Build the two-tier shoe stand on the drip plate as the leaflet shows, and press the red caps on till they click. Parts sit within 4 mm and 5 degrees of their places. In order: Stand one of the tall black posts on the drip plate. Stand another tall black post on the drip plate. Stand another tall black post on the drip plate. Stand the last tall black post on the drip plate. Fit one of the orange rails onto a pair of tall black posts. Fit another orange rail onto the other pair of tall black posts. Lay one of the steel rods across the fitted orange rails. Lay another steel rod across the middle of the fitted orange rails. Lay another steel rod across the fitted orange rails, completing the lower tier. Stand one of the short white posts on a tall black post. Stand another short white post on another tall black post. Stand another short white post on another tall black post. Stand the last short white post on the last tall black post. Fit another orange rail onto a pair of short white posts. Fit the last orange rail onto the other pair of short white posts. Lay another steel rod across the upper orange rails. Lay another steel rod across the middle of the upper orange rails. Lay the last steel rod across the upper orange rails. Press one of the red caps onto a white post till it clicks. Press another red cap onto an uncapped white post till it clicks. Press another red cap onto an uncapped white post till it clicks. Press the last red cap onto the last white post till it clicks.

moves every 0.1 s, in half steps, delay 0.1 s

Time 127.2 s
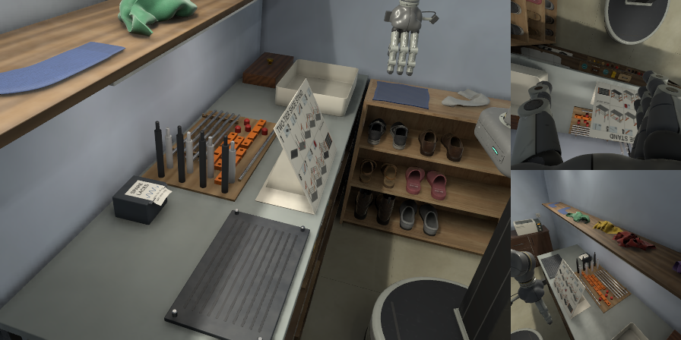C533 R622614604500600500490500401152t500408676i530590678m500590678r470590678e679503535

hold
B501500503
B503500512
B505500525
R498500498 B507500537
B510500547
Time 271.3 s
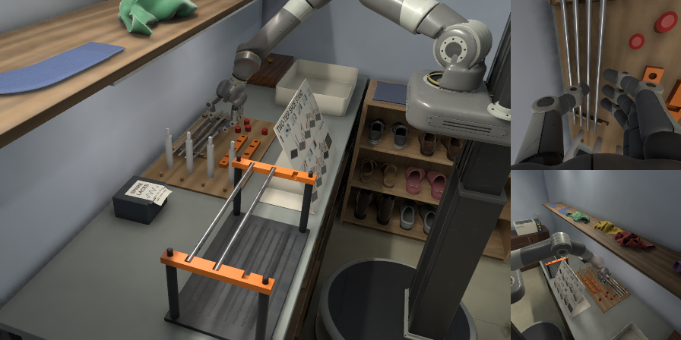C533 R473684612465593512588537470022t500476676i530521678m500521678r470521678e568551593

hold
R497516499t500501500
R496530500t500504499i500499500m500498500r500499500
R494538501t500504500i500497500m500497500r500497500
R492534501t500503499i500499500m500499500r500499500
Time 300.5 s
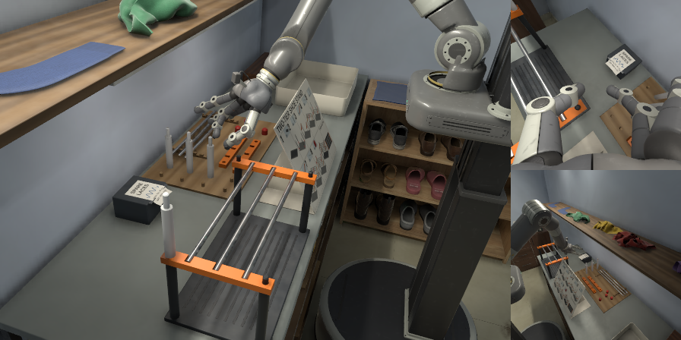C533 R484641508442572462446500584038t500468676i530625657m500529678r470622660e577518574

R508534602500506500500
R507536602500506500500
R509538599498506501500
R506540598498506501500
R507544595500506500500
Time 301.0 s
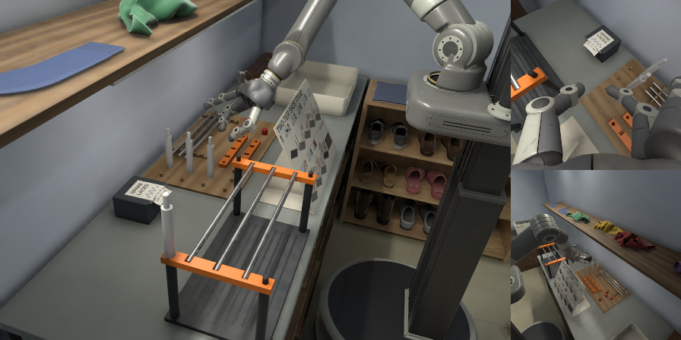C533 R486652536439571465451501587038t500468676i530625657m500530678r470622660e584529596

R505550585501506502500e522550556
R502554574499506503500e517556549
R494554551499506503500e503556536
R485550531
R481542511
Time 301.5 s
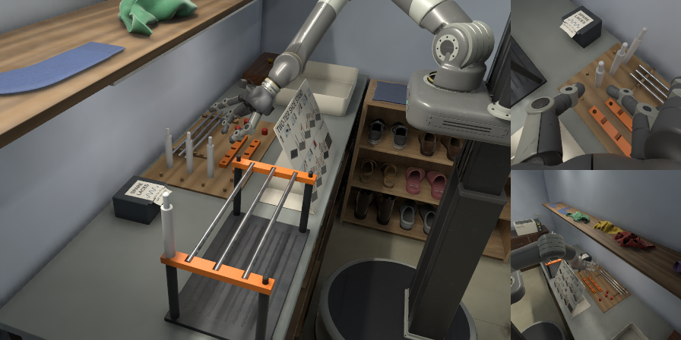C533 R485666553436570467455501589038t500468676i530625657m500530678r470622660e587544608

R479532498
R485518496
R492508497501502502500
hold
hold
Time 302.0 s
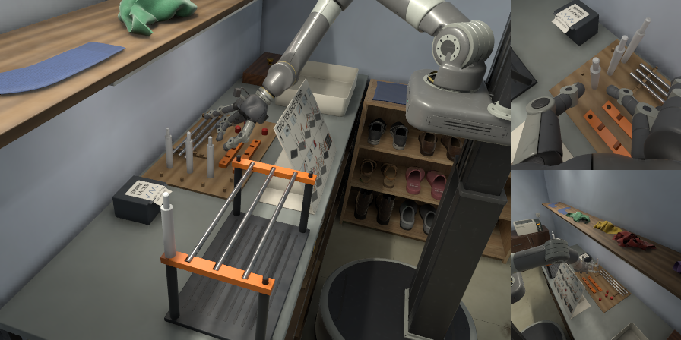C533 R482671553436569468455500589038t500468676i530625657m500530678r470622660e584549607

hold
hold
R485516491
R471530484
R465538480
R468534481
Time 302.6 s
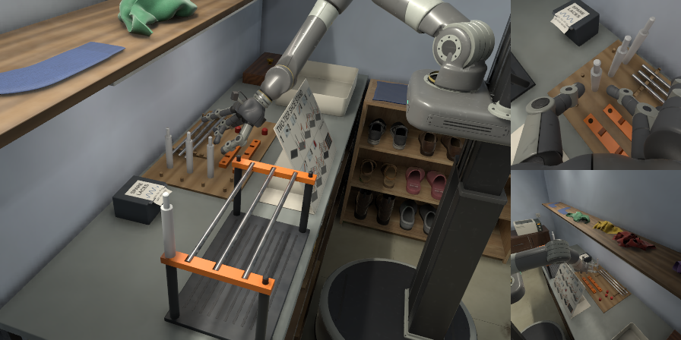C533 R478675550436569467455500589038t500468676i530625657m500530678r470622660e578554605

R474530485
R480524489
R489512494
hold
R500498500
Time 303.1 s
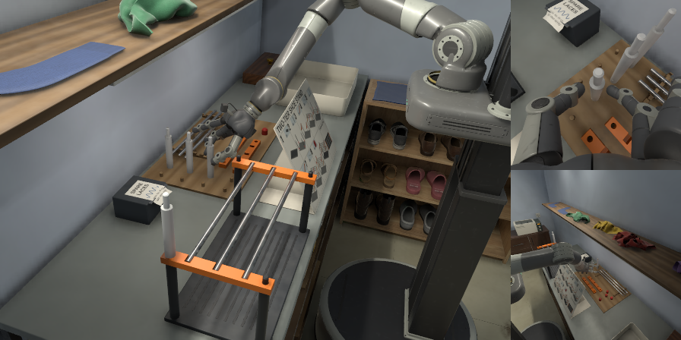C533 R472681547436569468455500589038t500468676i530625657m500530678r470622660e574559603

R500500500
Rt500505500m500497501r500503497
Rt500513500m500489501
Rm500489500
Rt500505500m500496500
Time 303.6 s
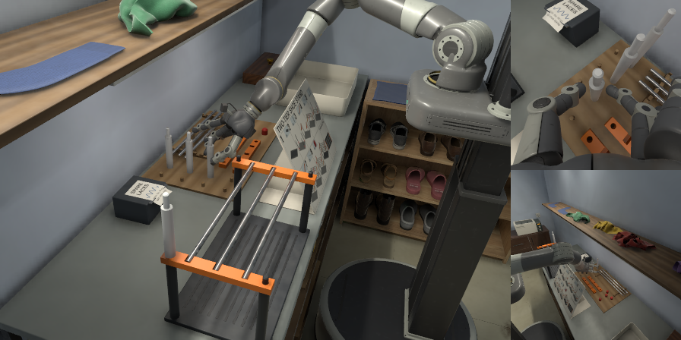C533 R472681547436569468455500589026t500474676i530625657m500524679r470621660e574559602

Rt500505499i500498502m500494498r500502498
Rt500506497i500493506m500490496r500499501
R500498500t500508497m500487496r500495504
R500488500i500492506r500493506
R500478500i500492506r500492506
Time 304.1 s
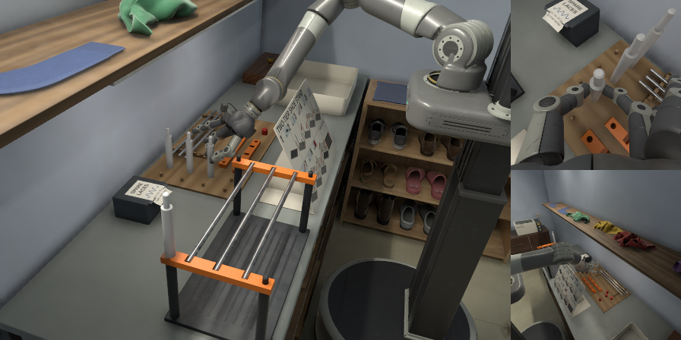C533 R472681547436569468455500589017t500479676i530619662m500520678r470618663e574558602

R500468500i500492506r500493505
R500462500i500492505r500495503
R500466500i500492505
R500474500i500492505r500501499
R500486500i500492505
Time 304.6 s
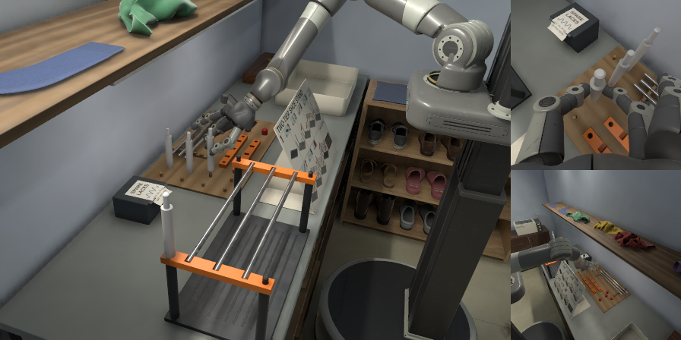C533 R472672547436569468455500589017t500479676i530607670m500519678r470604673e576551601

R500494500i500492504
hold
hold
R505488491i500496502
R510474478
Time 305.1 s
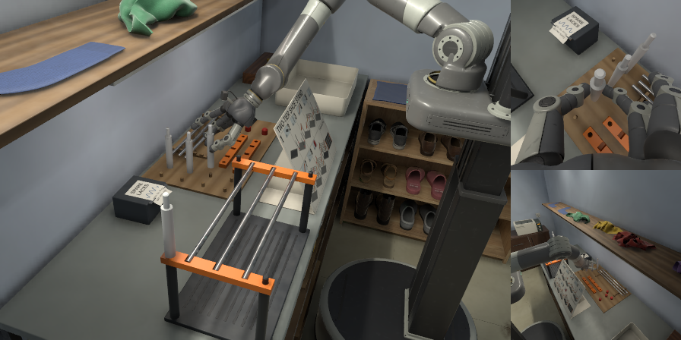C533 R472671547436569468455500589017t500479676i530598675m500519678r470603673e576549601

R517456464
R523442453
R529430441502498499500
R531426436
R532424434
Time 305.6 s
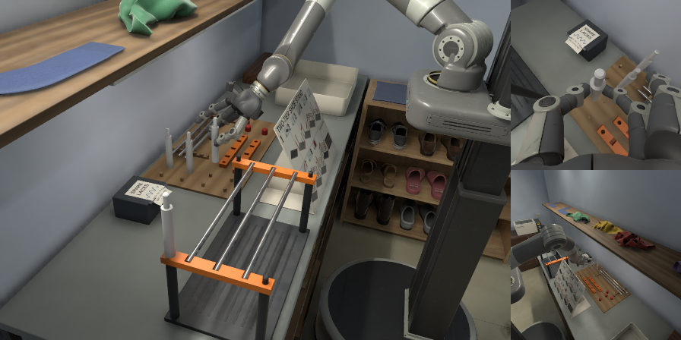C533 R478656535436570468455500589017t500479676i530595677m500519678r470603673e578530590

R532424434501500502500
R531424432
R531424432500498500500
R533426431
R532428434500498500500
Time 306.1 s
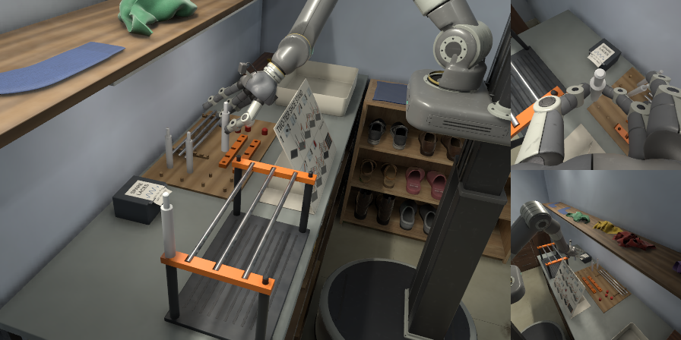C533 R487635517435569468455499589017t500479676i530594677m500519678r470603673e585509573

R530440434
R526456440
R522476451
R519496463
R511512475
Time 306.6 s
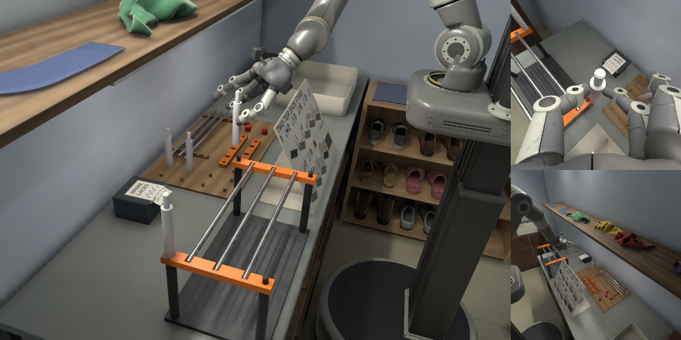C533 R495623501436569468454499589017t500479676i530594677m500519678r470603673e591499559

R505524487500498500500e481508487
R501522497e484508494
R502512499e491508500
Re496504502
R500500500
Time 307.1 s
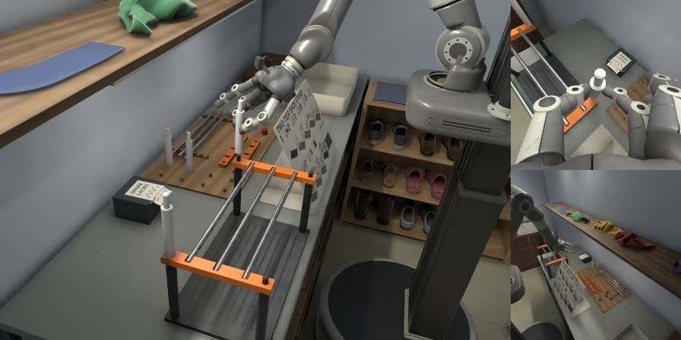C533 R496627498436569467453498588017t500479676i530594677m500519678r470603673e588501558

hold
hold
R500508500503500501500
R501516502
R500520500
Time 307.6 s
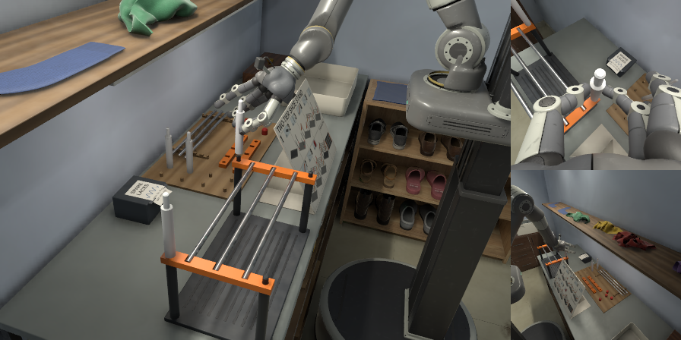C533 R496628498435569468453497588017t500479676i530594677m500519678r470603673e587502557

R501518502500502500500
R501510502
R502504499
hold
hold
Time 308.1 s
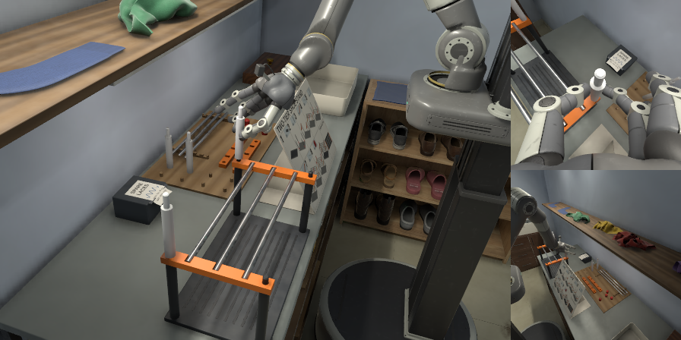C533 R496632498435569469454497589017t500479676i530594677m500519678r470603673e585503557

R500508500
R500518500
R500514500
hold
hold
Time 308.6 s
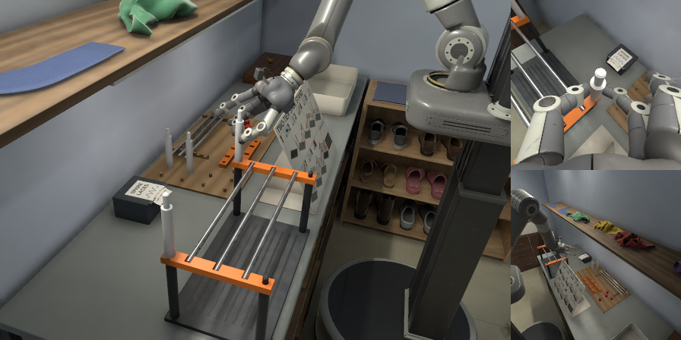C533 R496634498435569469454497589017t500479676i530594677m500519678r470603673e583505558

hold
Rt500505498m500491497r500504498
R501500502t500502499m500497499r500501499
R503498501t500499500m500501500r500501500
R503496503t500498500m500502500r500499501
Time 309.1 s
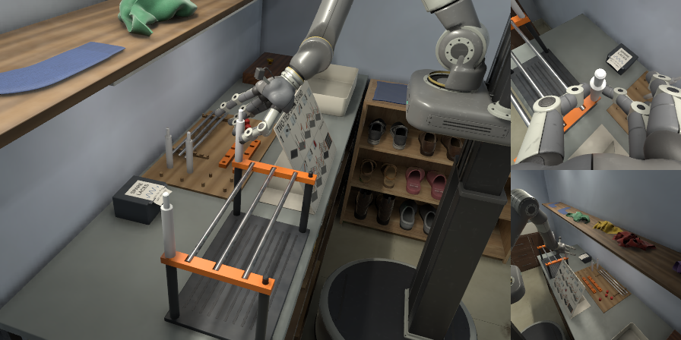C533 R496634499435569469454497589018t500479676i530594677m500520678r470604673e583505558

R511488506t500497500m500503500r500496503
R520476511t500495500m500504500
R529468516t500491500i500515492m500508500r500510493
R533466520i500520488r500511493
R528474529499502498500t500494500i500521487r500518487
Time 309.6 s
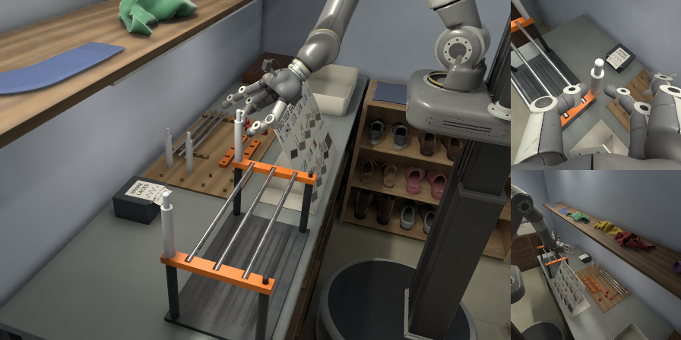C533 R502628502435569469454497589034t500471676i530606671m500528678r470606672e592499559

R518486540i500516489r500511492
R502504554498504496500i500512491
R488522567500508496500i500507494r500513489
R473540573499510498500r500511491
R464552577500512500500i500502498
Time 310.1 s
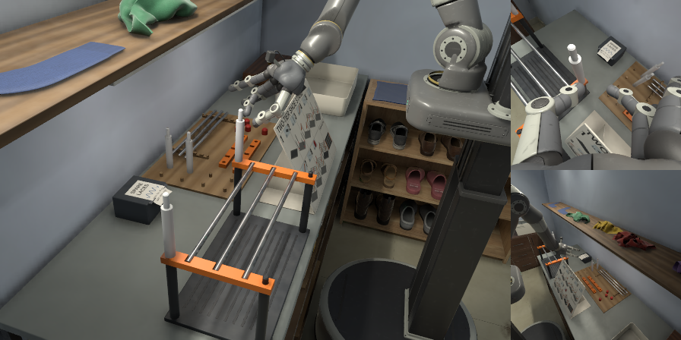C533 R501630518435571472459499591038t500468676i530622660m500530678r470620661e594501568

R458558579500512500500i500504496
R455560577500512500500r500502498
R452560576501512502500
R451560572501512502500
R447560569499512503500r500503497
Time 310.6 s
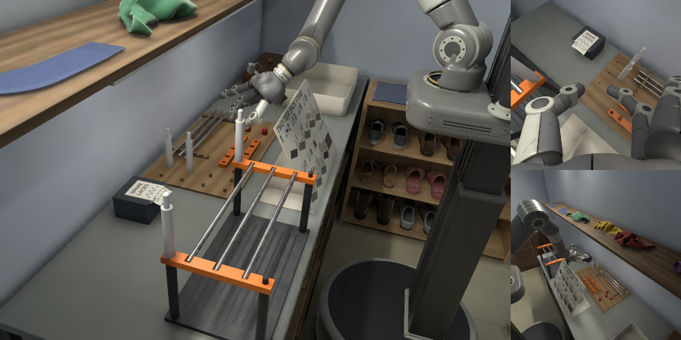C533 R489647539432570479469499595038t500468676i530622660m500530678r470622659e584517582

R444560566499512503500
R440560561500512500500
R438560553500510500500
R443556538501508502500
R450550524501506502500
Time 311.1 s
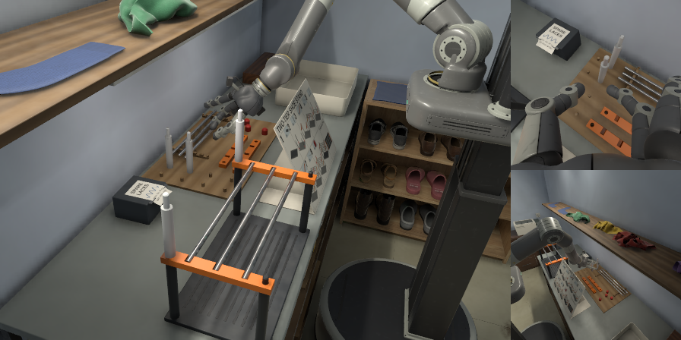C533 R473664554430570485478499598038t500468676i530622660m500530678r470622659e573535589

R459538511
R470526502500502500500
R483514496
R492508497
hold
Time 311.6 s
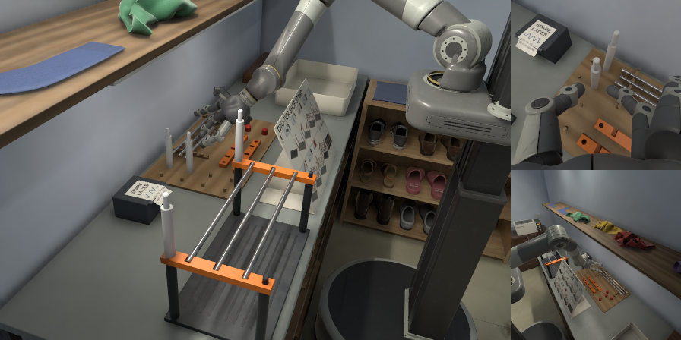C533 R465671555430570486480500598038t500468676i530622660m500530678r470622659e568543589

hold
R500498500
hold
R496502500
R483514496
R471528493
R466536491498500501500
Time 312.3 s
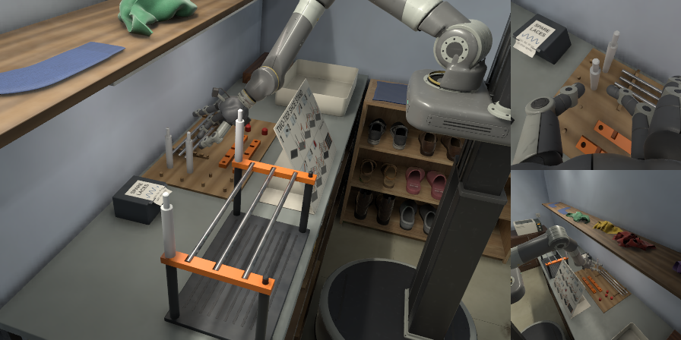C533 R463673555430570486480499598038t500468676i530622660m500530678r470622659e566547588

R466534491
R471528493
R476524495
R486514498
hold
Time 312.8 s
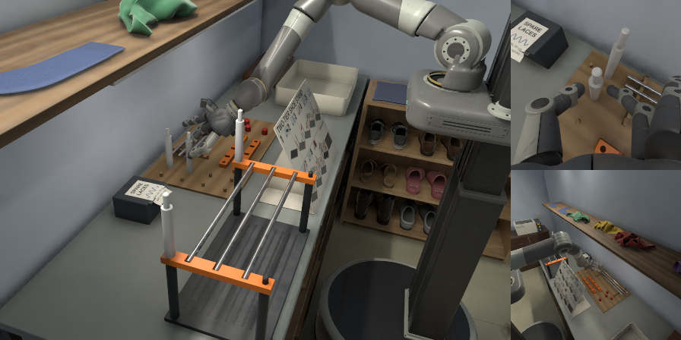C533 R455681553430569485480500598038t500468676i530622660m500530678r470622659e561556586

hold
hold
Rt500504500i500503497m500495500r500502498
Rt500512500m500488500
Rm500488500
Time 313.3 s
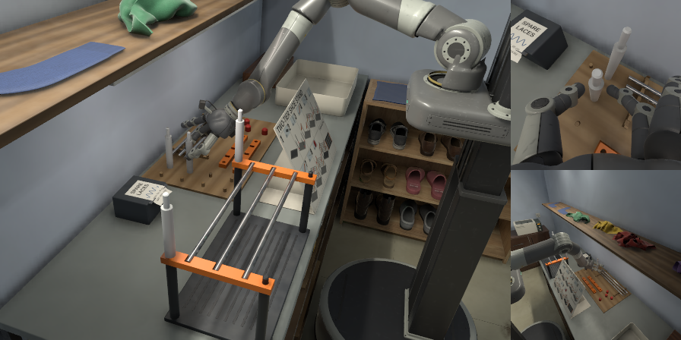C533 R454681553429569485480500598035t500469676i530622660m500528678r470622659e561556586

Rt500508500m500493500
Rt500503499i500503498m500494498r500502498
Rt500505498i500499500m500490496r500499501
R500498500t500507497i500494504m500487495r500495504
R500488500i500492506m500489496r500492506
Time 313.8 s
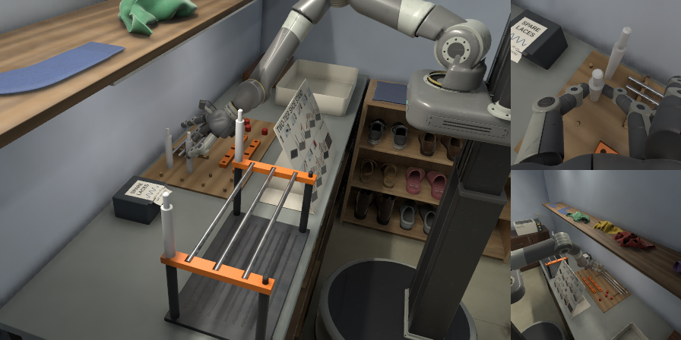C533 R454681553429569485480500598018t500478676i530621660m500519678r470620661e561556586

R500478500t500507498i500492506m500489496r500491506
R500468500i500492505r500492506
R500464500i500492505r500492505
R500466500i500492505r500492505
R500474500i500492505r500496502
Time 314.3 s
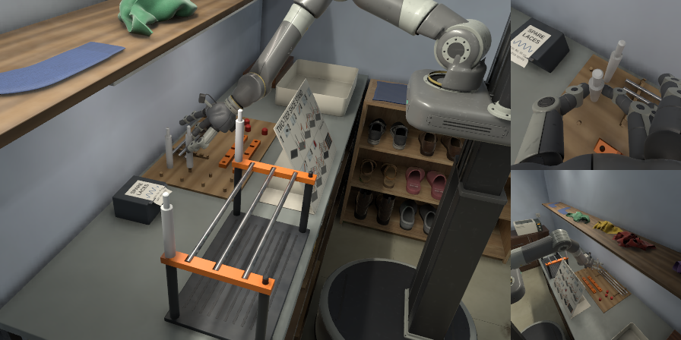C533 R454674553429569485480500598017t500478676i530609669m500518678r470607670e563549585

R500484500i500492505r500495503
Ri500491504r500495503
Ri500492504
hold
R501498497
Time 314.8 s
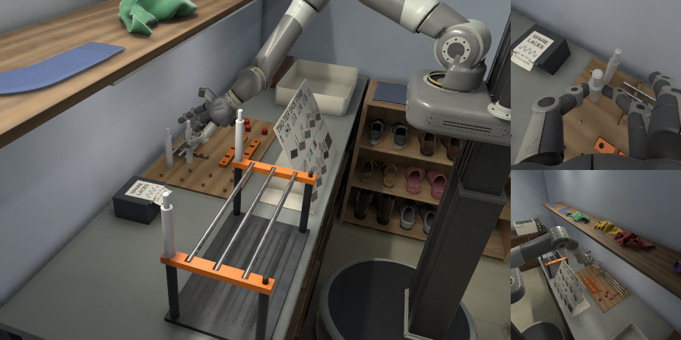C533 R454671553429569485480500598017t500478676i530596675m500518678r470600674e563547584

R503488488
R507478475501498497500
R511462456500494496500
R516448438499492494500
R520436426499492494500
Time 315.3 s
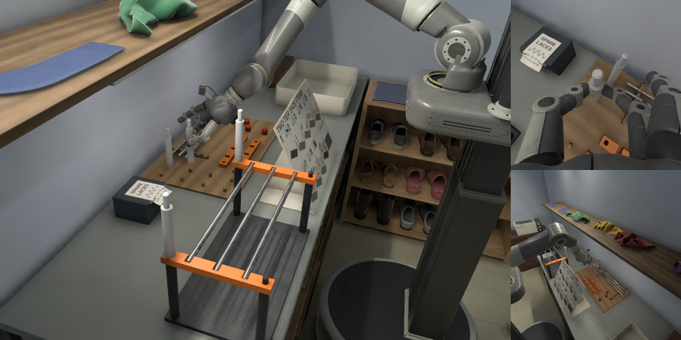C533 R456665546431571483477501597017t500478676i530595676m500518678r470600675e564538578

R521432419501492493500
R519430415501490493500
R520430417501490493500
R523432418499490494500
R522434416499490494500
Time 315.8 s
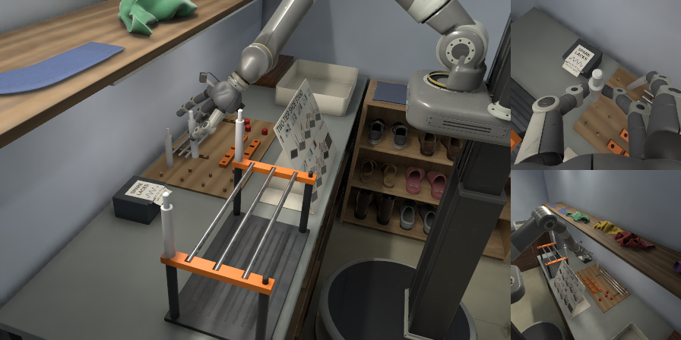C533 R462646523437575478469502595017t500478676i530595676m500518678r470600675e568519560

R521436414499490494500
R522438412500490496500
R524444411500490496500
R527448407498490496500
R528458405499490498500
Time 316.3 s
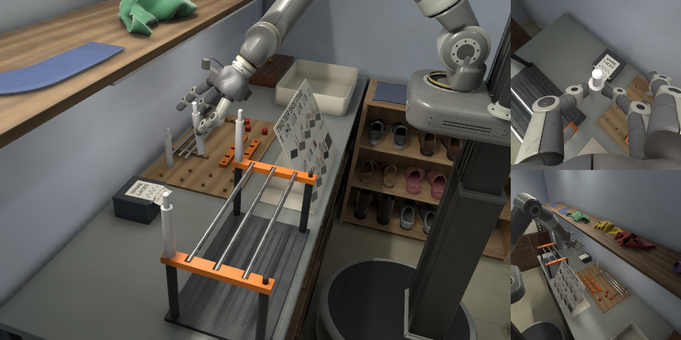C533 R469629499443577472460504592017t500478676i530595676m500518678r470600675e576507543

R531466401500490500500
R533472400500490500500
R535474400499490503500
R535478401499492503500
R537482401499492503500
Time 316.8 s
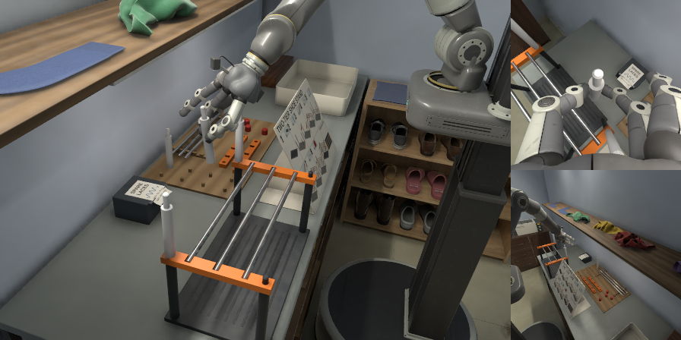C533 R478621472445577467452504588017t500478676i530595676m500518678r470600675e582502526

R540484397499492503500
R541486399500492504500
R542486401500490504500
R542488401500492504500
R542490401498492505500
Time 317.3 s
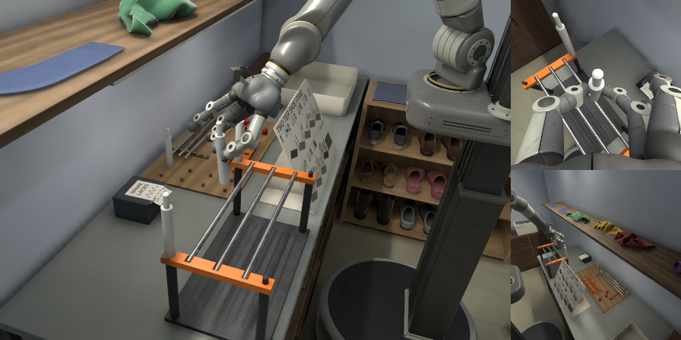C533 R489617444446575462445503584017t500478676i530595676m500518678r470600675e590500509

R543490400498492505500
R542492403500492504500
R543492400500492504500
R545498399498492505500
R543502400498492505500
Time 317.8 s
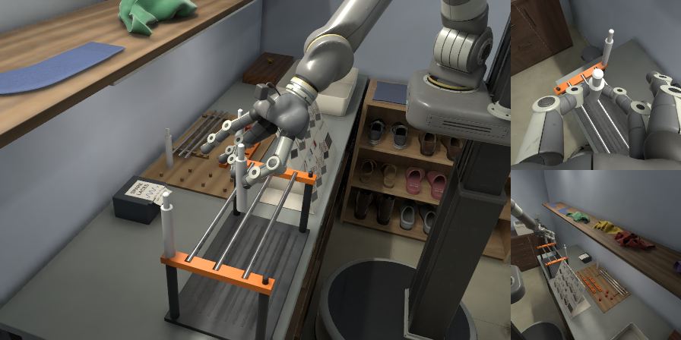C533 R501615416446572457439501579017t500478676i530595676m500518678r470600675e599503492

R540510408498492505500
R538520413497494503500
R531532432499494503500
R523540453499496503500
R513540475499498503500
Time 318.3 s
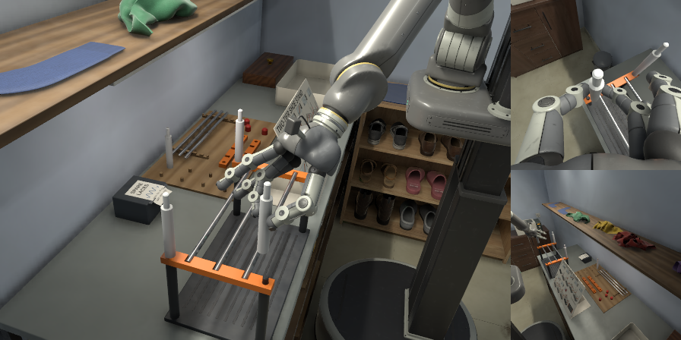C533 R511620393446570453434500575017t500478676i530595676m500518678r470600675e604510477

R506534489
R503524497
R500512500
R499504503
hold
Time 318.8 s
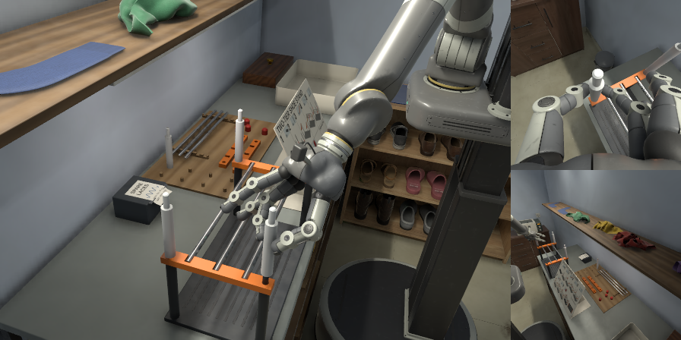C533 R512627390446569452434499575017t500478676i530595676m500518678r470600675e602513475

hold
hold
R500506500
R500514500
R498518501
R499518503
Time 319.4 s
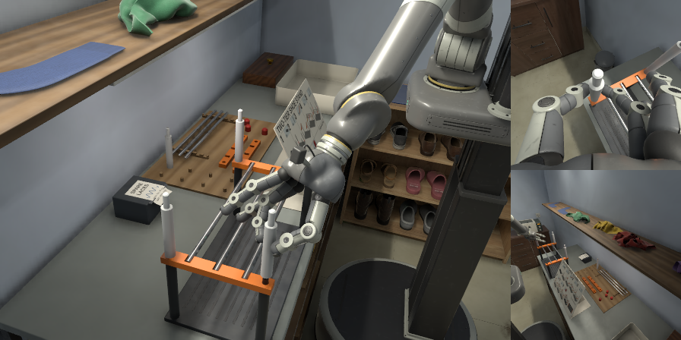C533 R512630390446569452434500575017t500478676i530595676m500518678r470600675e600514474

R501510502
hold
hold
hold
R498510501e498506496
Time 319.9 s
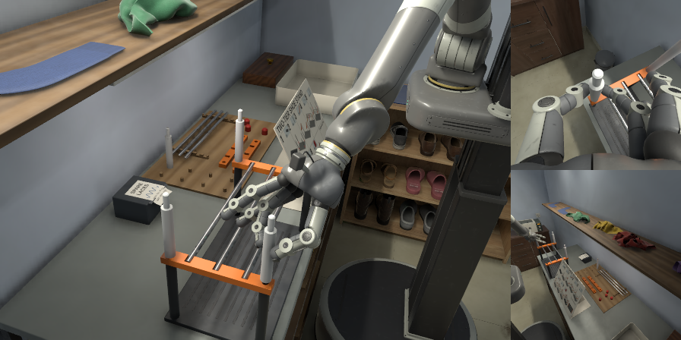C533 R512631391446569452434500575017t500478676i530595676m500518678r470600675e599515474

R498518501e493510494
R500514500e494506496
Re498502501
hold
hold
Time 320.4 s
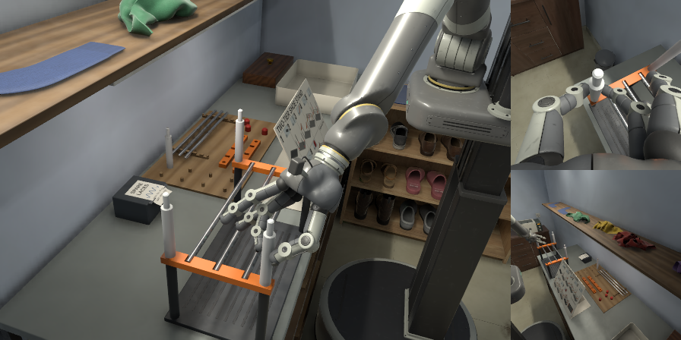C533 R512634391446569452434500575017t500478676i530595676m500518678r470600675e598516474

hold
R501500502t500504499m500495499
Rt500499500m500499500
R503498501t500498500m500501500
R503496503t500497500m500503500
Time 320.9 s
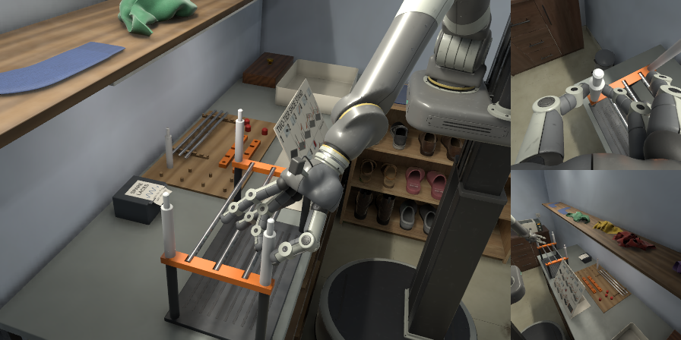C533 R512634391446569452434500575019t500477676i530595676m500520678r470600675e599516474

R510488509t500496500m500504500
R518476516t500492500i500509496m500509500r500507496
R524466524i500519490m500508500r500514491
R526460530i500522486r500514491
R523460542501502497500i500518487m500503500r500513491
